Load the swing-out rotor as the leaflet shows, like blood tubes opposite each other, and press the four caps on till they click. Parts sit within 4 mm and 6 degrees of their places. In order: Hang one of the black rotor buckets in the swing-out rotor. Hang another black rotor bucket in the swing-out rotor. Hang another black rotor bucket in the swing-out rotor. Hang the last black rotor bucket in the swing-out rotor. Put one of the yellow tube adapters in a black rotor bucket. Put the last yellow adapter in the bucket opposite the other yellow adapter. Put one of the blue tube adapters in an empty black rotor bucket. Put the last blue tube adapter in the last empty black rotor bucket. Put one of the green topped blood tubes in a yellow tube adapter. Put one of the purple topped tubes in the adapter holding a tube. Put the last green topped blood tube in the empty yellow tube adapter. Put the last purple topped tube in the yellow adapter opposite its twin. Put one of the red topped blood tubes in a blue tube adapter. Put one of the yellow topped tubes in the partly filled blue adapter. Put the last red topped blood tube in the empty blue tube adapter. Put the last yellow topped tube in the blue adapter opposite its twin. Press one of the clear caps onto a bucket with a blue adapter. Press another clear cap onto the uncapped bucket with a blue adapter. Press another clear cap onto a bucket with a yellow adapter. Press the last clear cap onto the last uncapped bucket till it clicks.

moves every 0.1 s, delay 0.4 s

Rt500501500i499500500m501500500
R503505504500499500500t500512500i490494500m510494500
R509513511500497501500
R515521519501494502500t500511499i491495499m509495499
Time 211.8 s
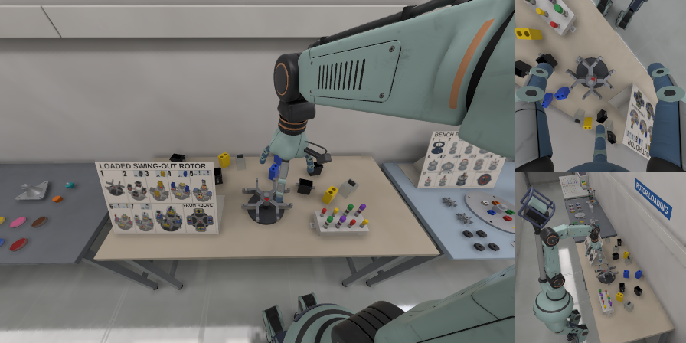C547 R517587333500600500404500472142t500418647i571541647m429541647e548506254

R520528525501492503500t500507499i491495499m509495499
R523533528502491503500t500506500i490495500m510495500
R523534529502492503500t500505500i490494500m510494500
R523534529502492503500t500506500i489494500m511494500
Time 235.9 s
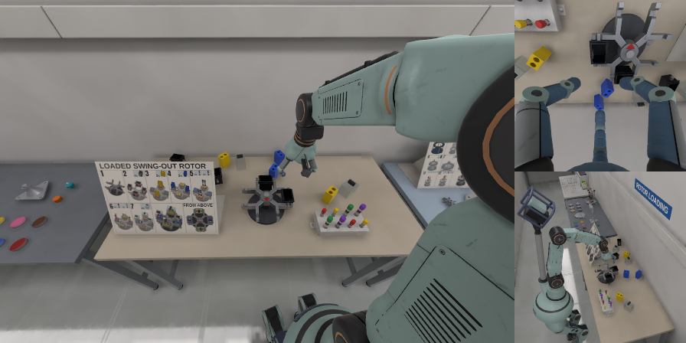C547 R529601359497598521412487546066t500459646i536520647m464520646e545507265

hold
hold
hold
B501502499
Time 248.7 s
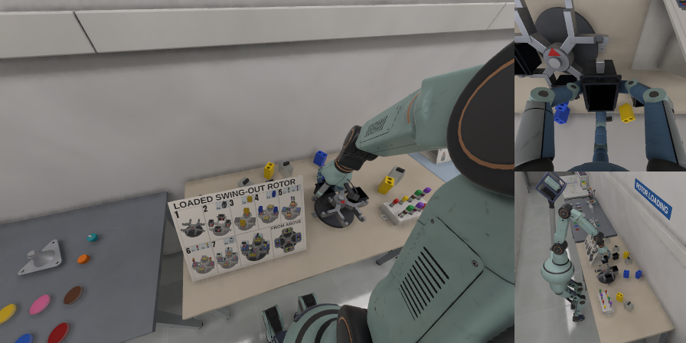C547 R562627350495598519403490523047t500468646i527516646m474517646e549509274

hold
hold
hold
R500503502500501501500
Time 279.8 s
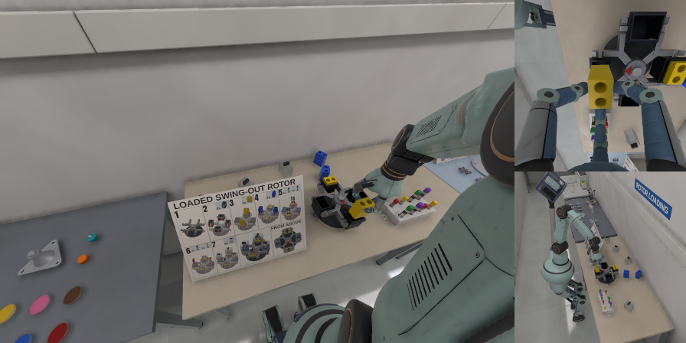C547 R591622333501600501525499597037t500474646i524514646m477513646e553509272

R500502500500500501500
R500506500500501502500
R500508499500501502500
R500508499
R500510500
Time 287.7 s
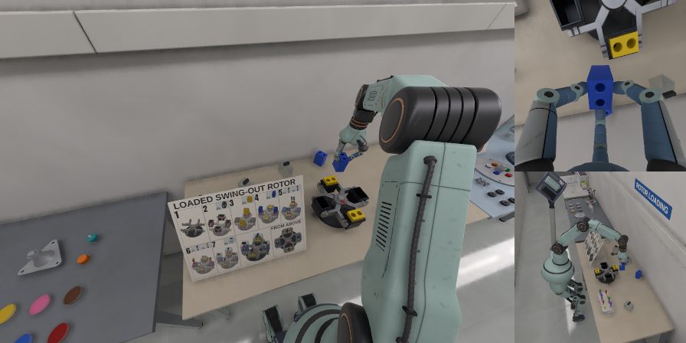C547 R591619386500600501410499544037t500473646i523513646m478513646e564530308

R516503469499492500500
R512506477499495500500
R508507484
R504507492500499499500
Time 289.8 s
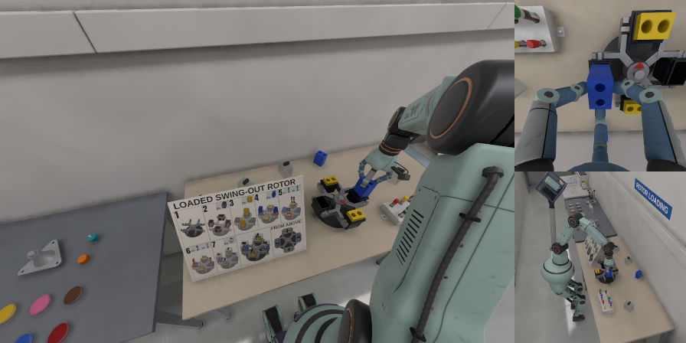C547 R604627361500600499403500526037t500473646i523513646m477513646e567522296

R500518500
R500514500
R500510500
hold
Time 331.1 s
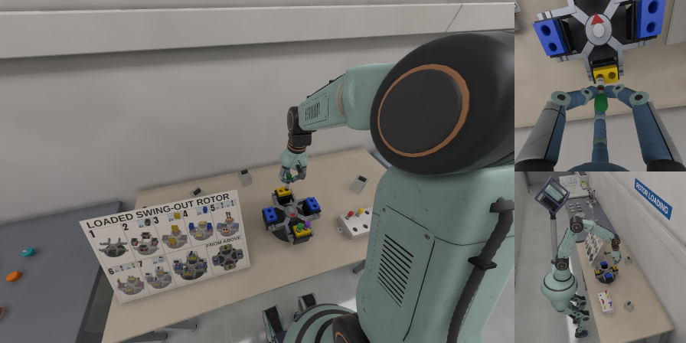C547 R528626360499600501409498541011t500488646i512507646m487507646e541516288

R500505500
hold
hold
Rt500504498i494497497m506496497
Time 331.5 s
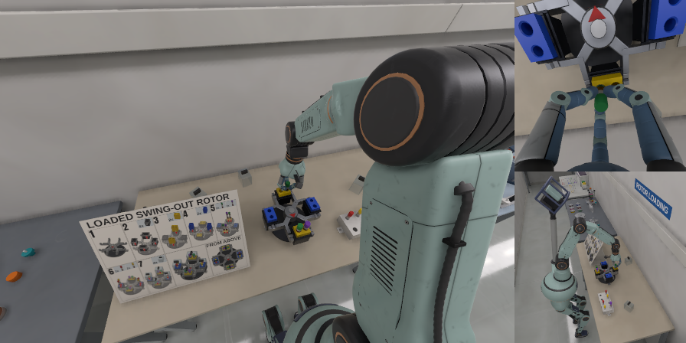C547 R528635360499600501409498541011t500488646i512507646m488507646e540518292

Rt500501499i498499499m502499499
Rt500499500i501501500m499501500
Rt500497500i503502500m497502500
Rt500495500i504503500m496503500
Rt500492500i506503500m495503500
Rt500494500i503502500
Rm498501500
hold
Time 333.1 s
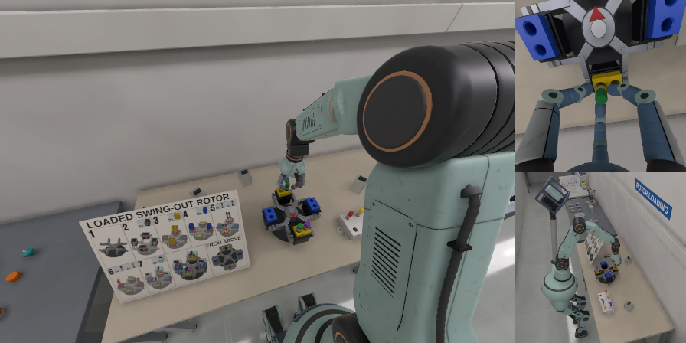C547 R529629360499600502409498541026t500479646i518511646m482511646e542516288

R550503493499502499500
R551504493
R551505492500501499500
R551505492500502499500
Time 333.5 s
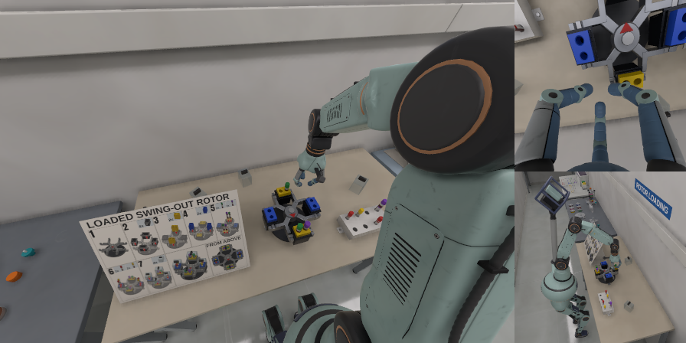C547 R548624358498600501410498543027t500479646i519511646m481511646e547514284

R551505493
R551505493500501498500
R551504493500501498500
R551504493499502499500
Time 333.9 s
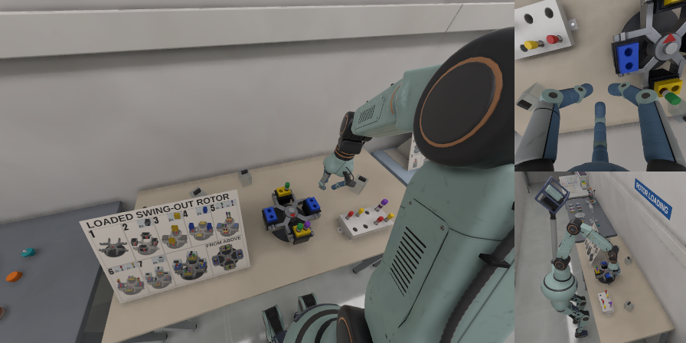C547 R571626355498600501410498545027t500479646i519511646m481511646e553514285

R550505493499502499500
R549505493
R547505493500501499500
R542506494500502499500
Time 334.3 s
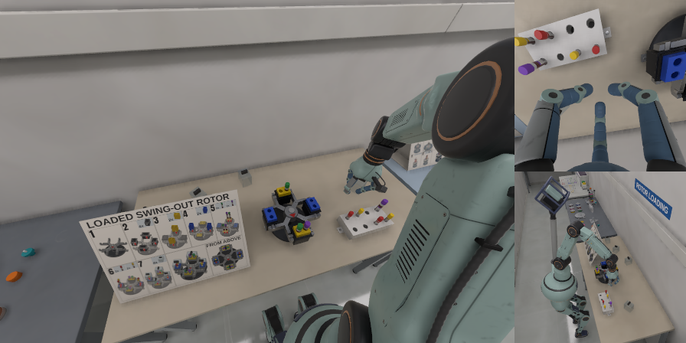C547 R593628352499600500411499546027t500479646i519511646m481511646e561516289

R535507495
R526509496
R518510498
R508509499
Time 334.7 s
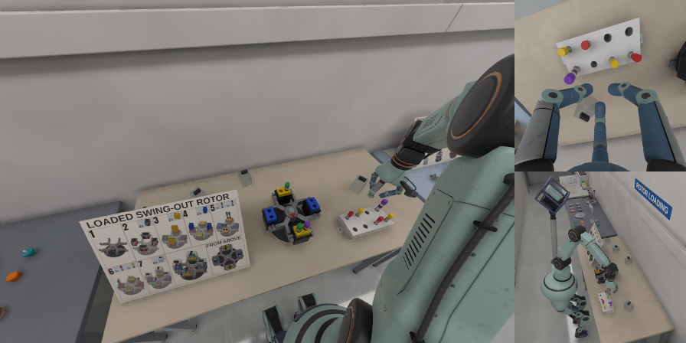C547 R614630349499600500413499548027t500479646i519511646m481511646e571520292

R502507500
R500504500
hold
hold
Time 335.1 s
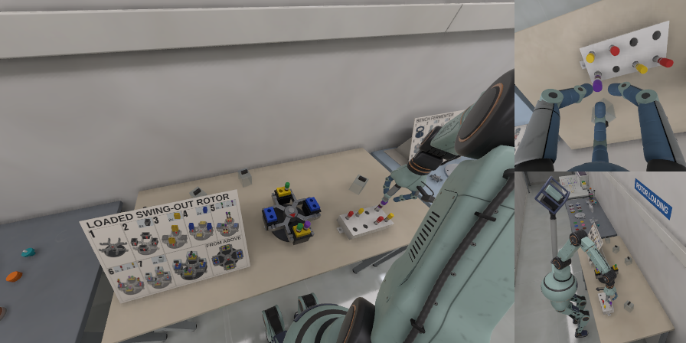C547 R625634348499600500413499549027t500479646i519511646m481511646e576523294

R499504502500500499500
R499510504t500504500i497498500m504498500
R500521504
R500528502m504498500
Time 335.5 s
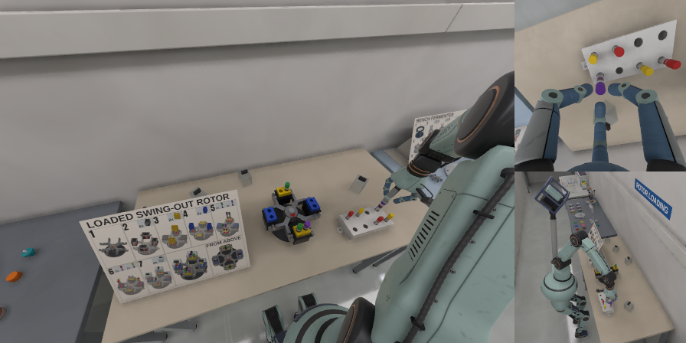C547 R625635348500600500413500549027t500479646i519511646m481511646e576524295

R500523500t500504500i497498500m504498500
R500512499i497498500m504498500
Rt500504500i497498500m504498500
R500501500t500504500i497498500m504498500
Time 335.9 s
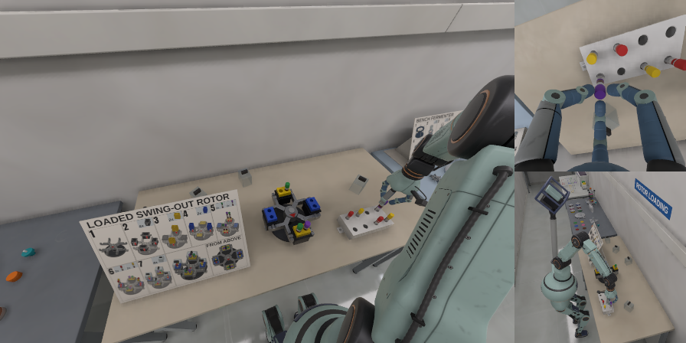C547 R625643349500600500413500549021t500482646i516510646m484509646e579527298

Ri497498500m504497500
Rt500500499i499499500m502499499
Rt500503498i495497497m506496496
Rt500506497i492495495m508495494
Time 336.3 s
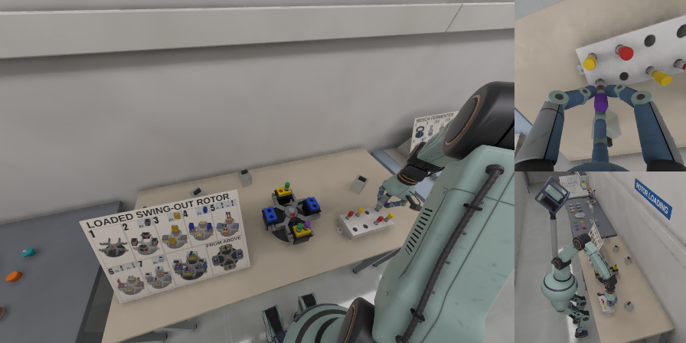C547 R625647349500600500413500549013t500487646i514508647m488507647e579528299

Ri492496496m508496496
Rm507496496
R500497500
R500487500
R499475500
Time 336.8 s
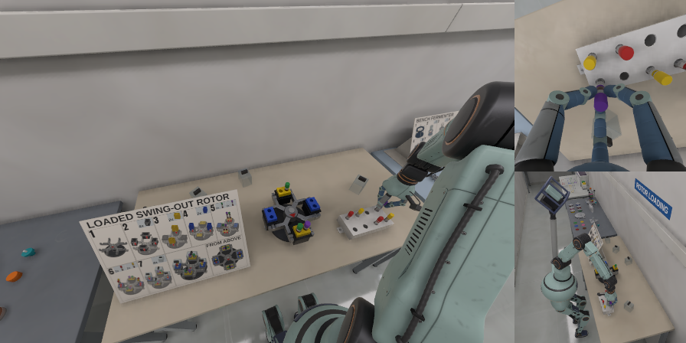C547 R625647349500600500413500549011t500487646i513507646m489506646e579528299

R491465500500501500500
R481461502500502500500
R467468504500503500500
R455478505500503500500
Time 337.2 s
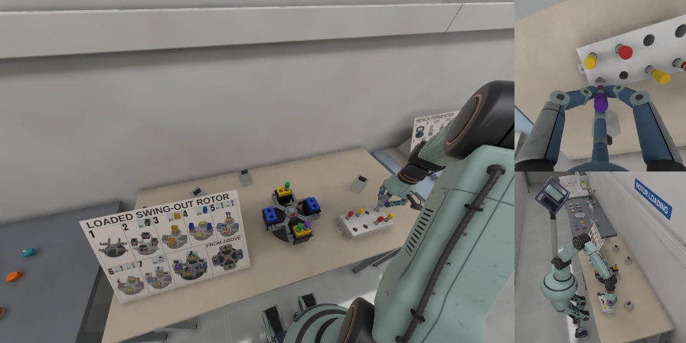C547 R625643349500600500413500549011t500487646i513507646m489506646e578526297

R449482505500503500500
R450484505500503501500
R450484506500504501500
R448484506499504501500
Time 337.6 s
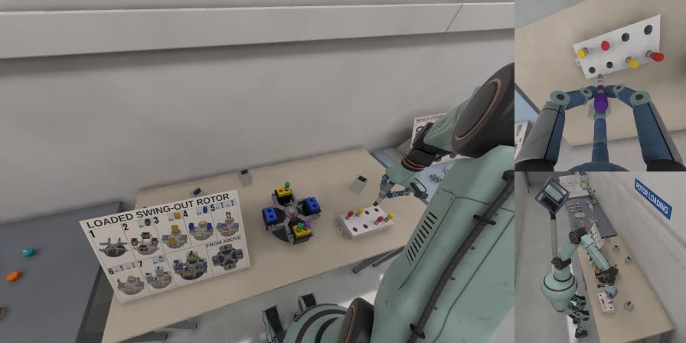C547 R614628350501600500415501552011t500487646i512507646m489506646e567518290

R448485506499503501500
R448485506500503501500
R448485505500504501500
R449485505500504501500
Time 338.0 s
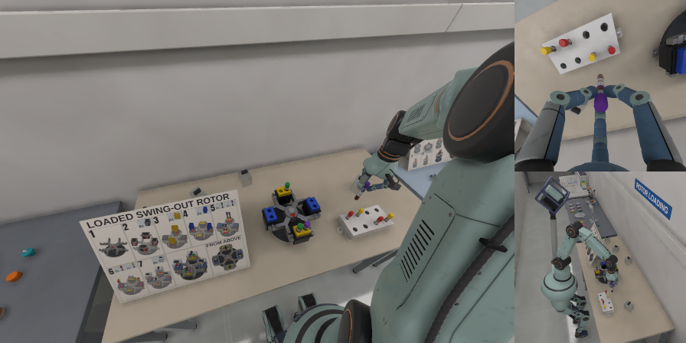C547 R591621352502600500418501557011t500487646i512507646m489506646e556514284

R449484506500503501500
R449484507500503501500
R449485506500504501500
R448486506500504501500
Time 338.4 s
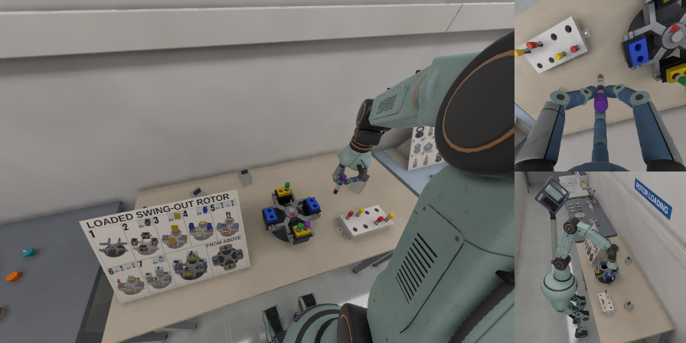C547 R569614354502600500421501561011t500487646i512507646m489506646e549511278

R449489506500503501500
R451493506500503501500
R457503505500503501500
R465513504500502501500
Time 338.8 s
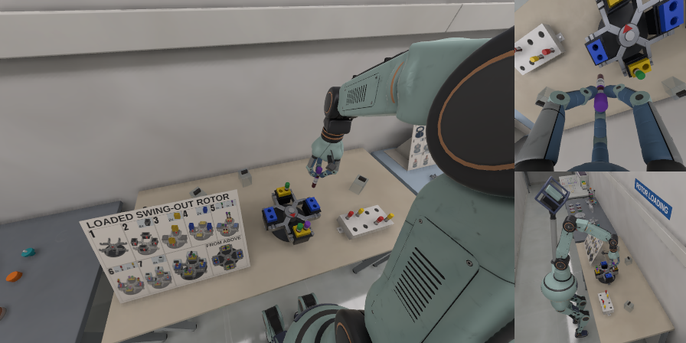C547 R546607356502600500424501565011t500487646i512507646m489506646e545510276

R479519503500501501500
R490520502500501501500
R497515501
R499509500
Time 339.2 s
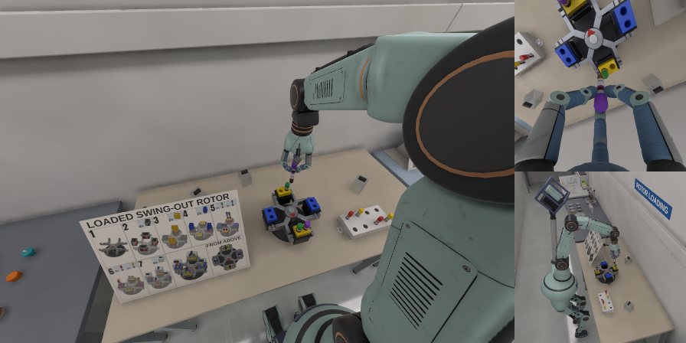C547 R526606358502600500427501569011t500487646i512507646m489506646e542512279

R500504500
R500502500
hold
hold
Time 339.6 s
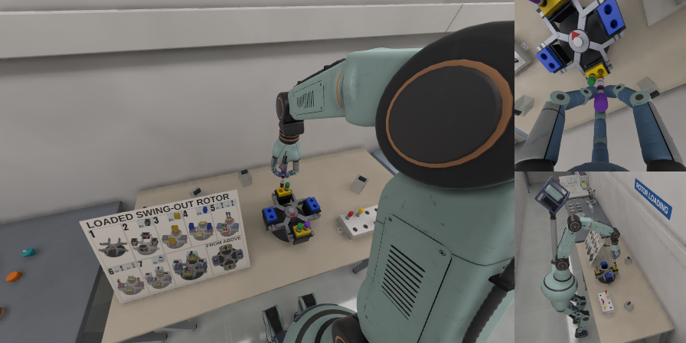C547 R522613359501600500428501569011t500487646i512507646m489506646e540513282

hold
R501500500499500502500
R501500501498500503500
R501505501498500502500i493495496m506496497
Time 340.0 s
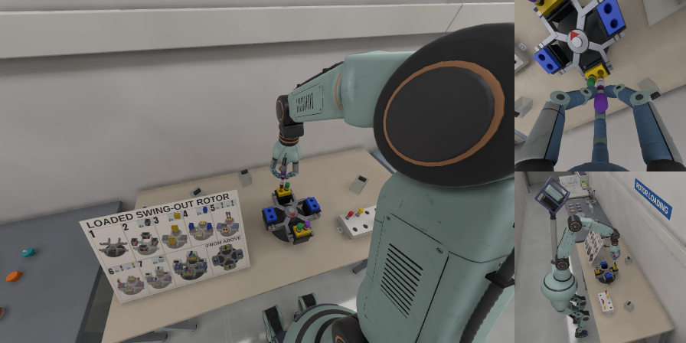C547 R522614359501600500428501569011t500487646i512507646m489506646e540513283

R501510500
R501511500499500500500
R500509500
R500511500
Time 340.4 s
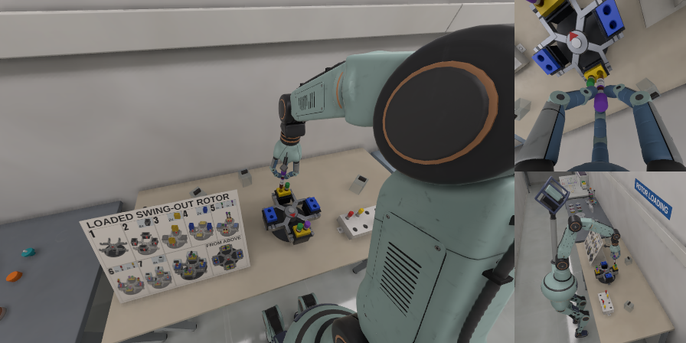C547 R522615359498600498428500569011t500487646i512507646m489506646e540514284

R500515500
R500522500
R500526500
R500526500
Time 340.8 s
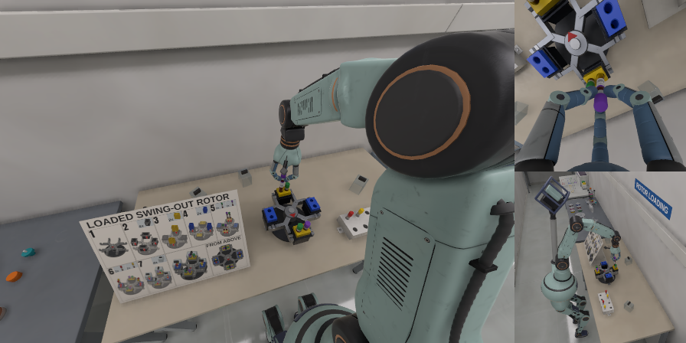C547 R522620359498600497428501569011t500487646i512507646m489506646e540515286

R500525500
R500518500
R500510500
R500505499
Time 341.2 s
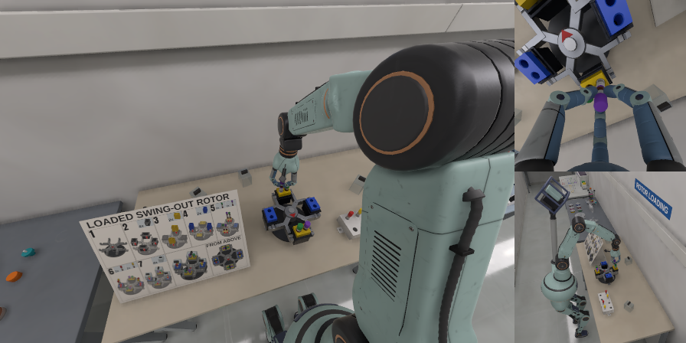C547 R522630359498600497428501569011t500487646i512507646m489506646e539518291

hold
R500500500
hold
hold
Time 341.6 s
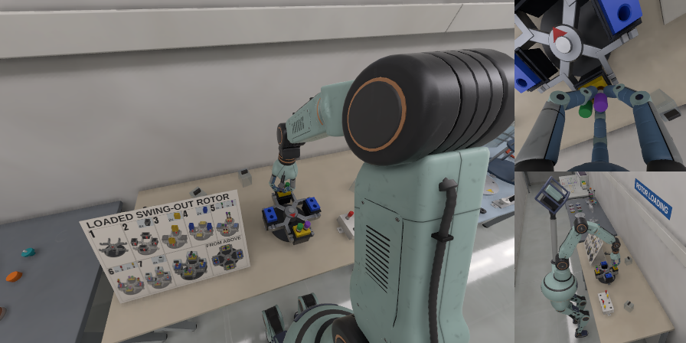C547 R522636359498600497428501569011t500487646i512507646m489506646e538519294

hold
Rt500503498i497498498m503498498
Rt500501500i499500500m501500500
Rt500498500i502501500m498501500
Rt500496500i504502500m496502500
Rt500494500i505503500m494503500
Rt500494500m494503500
Rm496502500
hold
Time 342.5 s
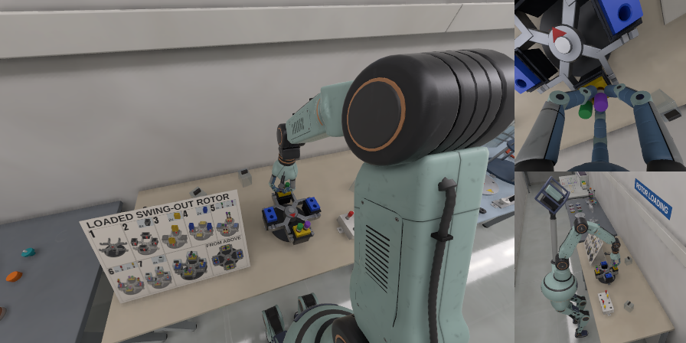C547 R522636359498600497428501569015t500485646i514508646m487507646e538519294

hold
hold
R500488500
R502476499m501500500
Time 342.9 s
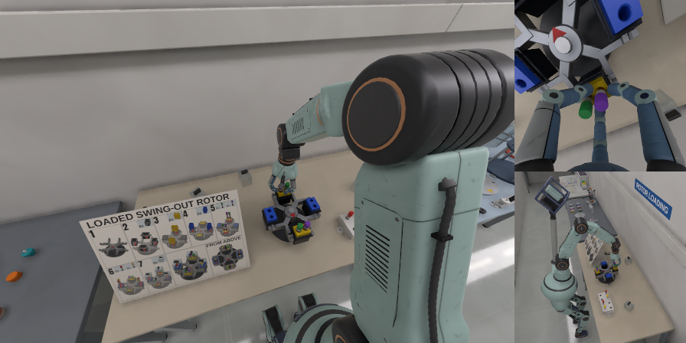C547 R522636359498600497428501569026t500479646i518511646m482510646e538519294

R515473495t500503499i495497498m505498498
R529476491501499500500t500499500i500500501m500501500
R541487487t500502500i496498499m503498499
R547497485500498499500t500499501i502501501m498501501
R549503485500498499500
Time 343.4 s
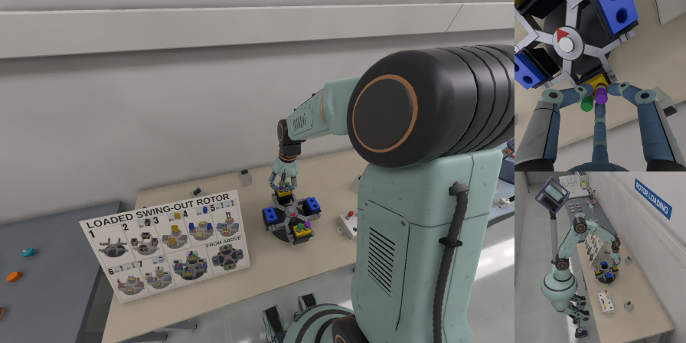C547 R523629358498600497428501569026t500479646i518511646m482510646e540516289

R549505485500498499500
R550505484
R549506484501499499500
R549506484501498498500
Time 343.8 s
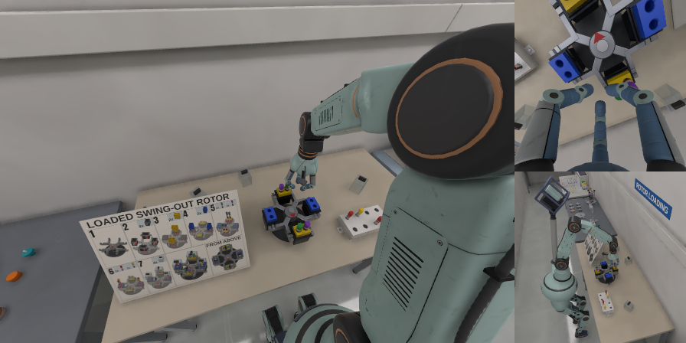C547 R541625353498600498426500568023t500480646i516509646m484510646e546513282

R549507485
R547509485500499499500
R545512487500499499500
R538516488500498498500
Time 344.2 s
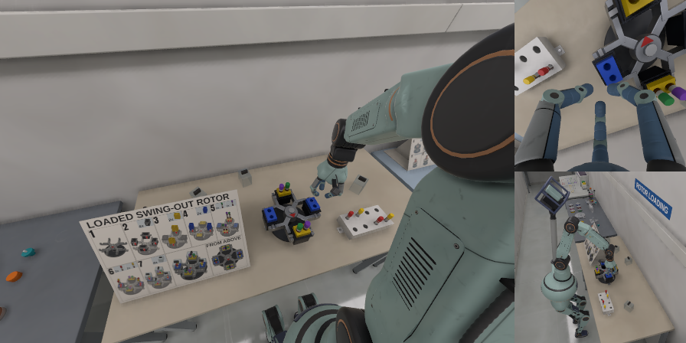C547 R563627346498600500425499566025t500479647i518510647m482510646e550511279

R528519491
R518520495
R509519498
R504515499
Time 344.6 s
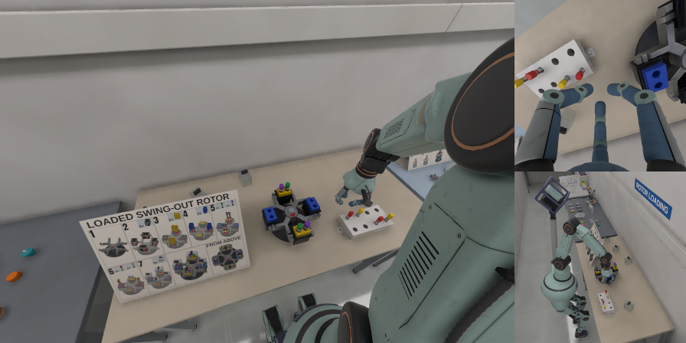C547 R583632340499600500424499564025t500479647i518510647m482510646e556512281

R501509499
R499504500
R499502500
hold
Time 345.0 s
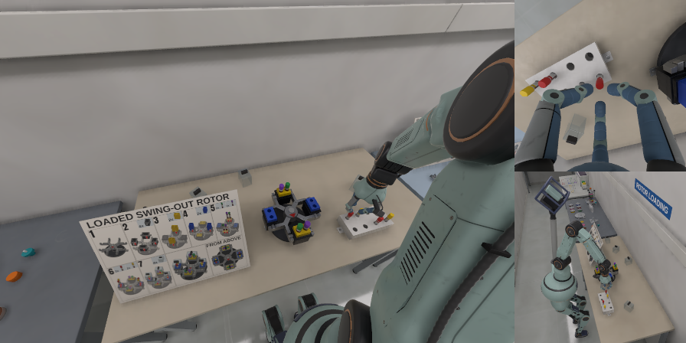C547 R590640338500600500423500564025t500479647i518510647m482510646e559515286

hold
hold
R500503501
R500509502501500500500t500505500i496498500m504498500
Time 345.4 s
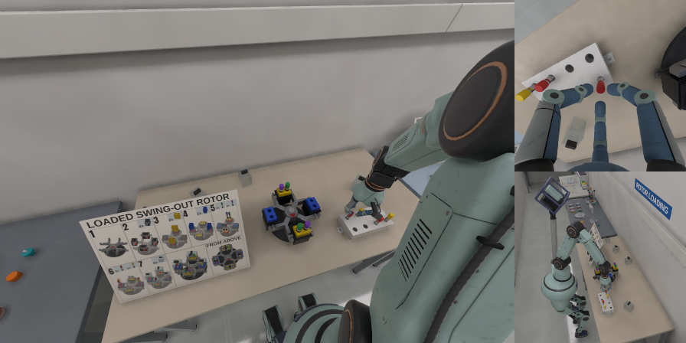C547 R590642338500600500423500564025t500479647i518510647m482510646e560515287

R500519502
R500526501t500505500i496497500m504498500
R500521501t500505500i496497500m504497500
R500511500t500505500i496497500m504497500
Rt500505500i495498500m504497500
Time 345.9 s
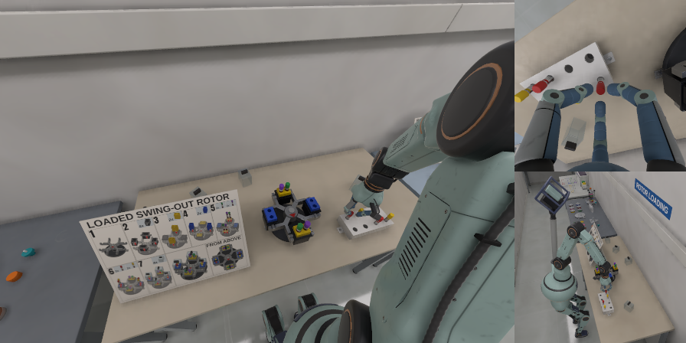C547 R590644339500600501423500564022t500482647i517510647m484510646e561517290

Rt500505500i495497500m505497500
Rt500502499i496498498m503498498
Rt500505497i492496495m507496495
Rt500506496i491495494m509495494
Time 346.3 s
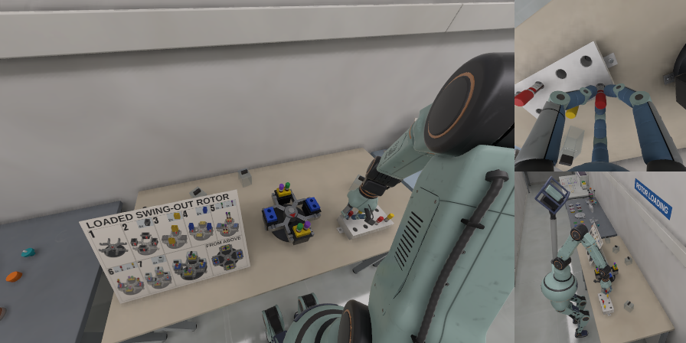C547 R590652339500600501423500564011t500487647i512507647m488507647e563520294

hold
Rm508496496
hold
R500498500
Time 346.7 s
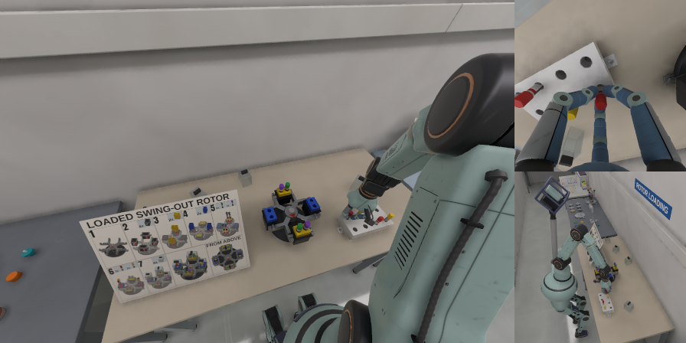C547 R590652339500600501423500564008t500489647i511506647m489506646e563520294

R500489500
R499478500
R496467501
R490461503
R477464506500501501500
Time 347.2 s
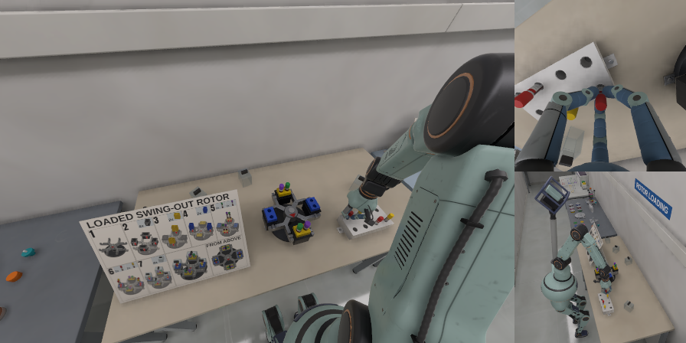C547 R590651339500600501423500564008t500489646i511506647m489506646e562519292

R465471508499503501500
R459475510499503500500
R458477510500502500500
R459478510500502501500
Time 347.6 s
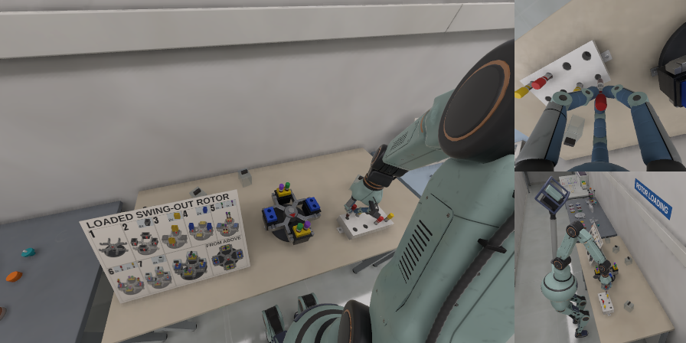C547 R587636340501600501423500564008t500489646i511506647m489506646e556513282

R461480509500502501500
R465484509500502501500
R470488507500502501500
R476494506
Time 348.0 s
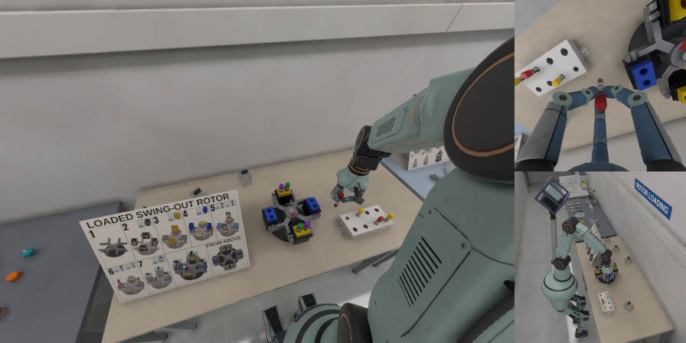C547 R569625343501600501426500567008t500489646i511506647m489506646e550510275

R482499505
R490503503
R497505501
Ri493495496m509497496
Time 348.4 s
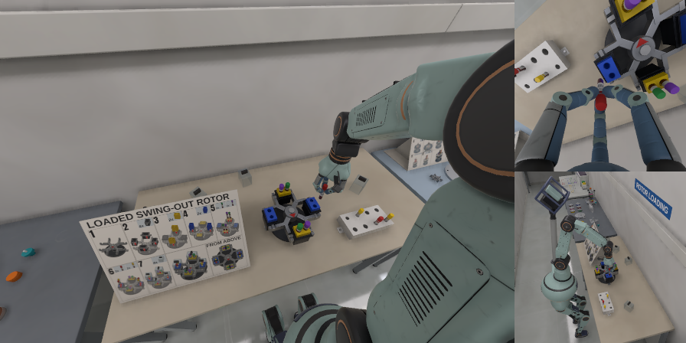C547 R555619346501600501428500569008t500489646i511506647m489506646e547509273

hold
hold
R500506499499500501500
R500511498499500502500
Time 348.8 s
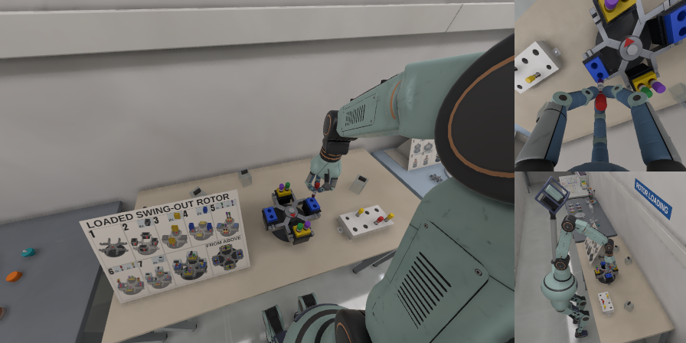C547 R551620348500600501428500569008t500489646i511506647m489506646e547510274

R501511499499500502500
R501510500
R500511500
R500513500
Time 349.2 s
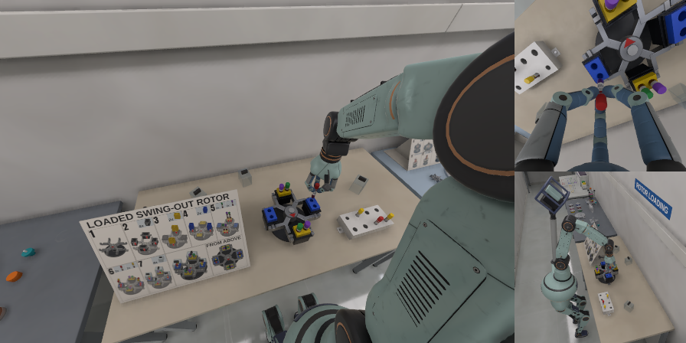C547 R551622347499600500428500569008t500489646i511506647m489506646e547510276

R500516500
R500518500
R500516500
R500513500
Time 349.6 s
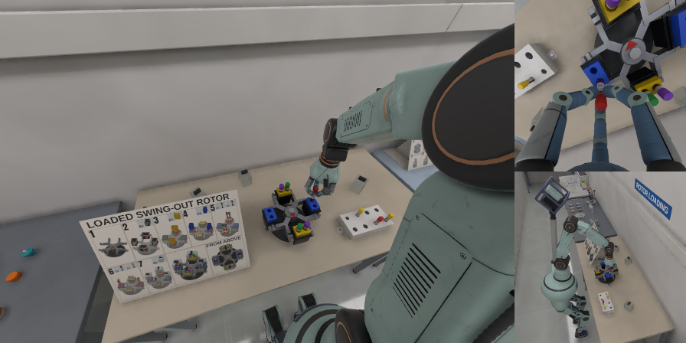C547 R551627347498600499428499569008t500489646i511506647m489506646e547511279

R500508500
R500505500
hold
hold
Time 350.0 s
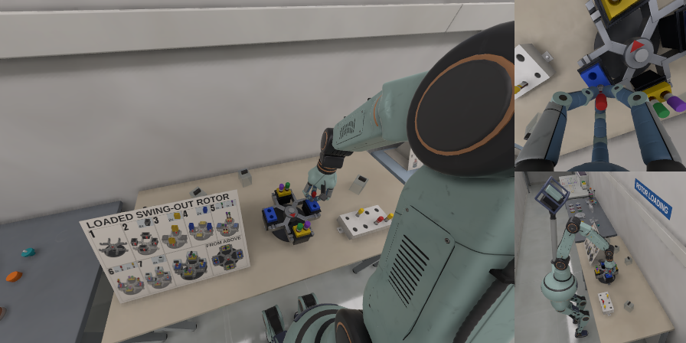C547 R551634347498600499428499569008t500489646i511506647m489506646e547513283

Rt500504498i494496496m506497497
Rt500501499i498499499m502499499
Rt500499500i501501500m499501500
Rt500497500i503502500m497502500
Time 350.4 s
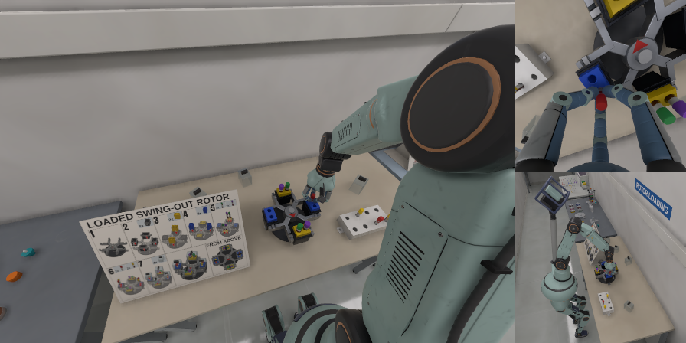C547 R551636347498600499428499569010t500488646i512506647m489507646e547514284

Rt500495500i504502500m496503500
Rt500492500i505503500m494504500
Rt500494500m496502500
Ri502502500
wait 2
R500487500
